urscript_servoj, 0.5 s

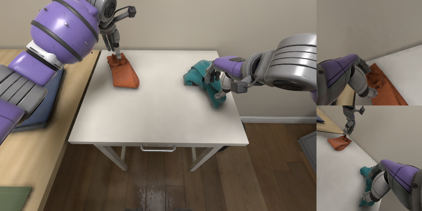R joints 97 67 -73 135 45 -67 58, 472 -171 881, 9 2 -100, 96 26 9, 43, tips 15 18 124, 21 76 126, 4 75 125, -13 76 121. L joints 95 23 -49 73 30 -89 52, 676 165 861, -10 -4 -99, -93 -35 10, 55, tips 15 -12 124, 21 -82 125, 4 -82 125, -12 -82 121. Torso joints 348. Base. Head 0 56. Camera 180 0 1215, 56 0 -83, 0 -100 0
servoj([1.6944, 1.1730, -1.2669, 2.3615, 0.7785, -1.1732, 1.0050]) # right
rq_move(141) # right
set_thumb([0.015, 0.018, 0.124]) # right
set_index([0.021, 0.076, 0.126]) # right
set_middle([0.004, 0.075, 0.125]) # right
set_ring([-0.013, 0.076, 0.121]) # right
servoj([1.6520, 0.3972, -0.8540, 1.2792, 0.5316, -1.5610, 0.9160]) # left
rq_move(108) # left
set_thumb([0.015, -0.012, 0.124]) # left
set_index([0.021, -0.082, 0.125]) # left
set_middle([0.004, -0.082, 0.125]) # left
set_ring([-0.012, -0.082, 0.121]) # left
set_torso([0.348])
set_base([0.000, 0.000, 0.0000])
set_head([0.0003, 0.9797])

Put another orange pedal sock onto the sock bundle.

rq_move(140) # right
set_thumb([0.015, 0.017, 0.124]) # right
set_middle([0.004, 0.076, 0.125]) # right
set_ring([-0.012, 0.076, 0.121]) # right
servoj([1.5570, 0.4980, -0.8558, 1.5684, 0.5114, -1.5755, 0.9308]) # left
set_thumb([0.015, -0.011, 0.125]) # left
set_index([0.021, -0.083, 0.126]) # left
set_middle([0.004, -0.082, 0.126]) # left
set_head([-0.0015, 0.9804])
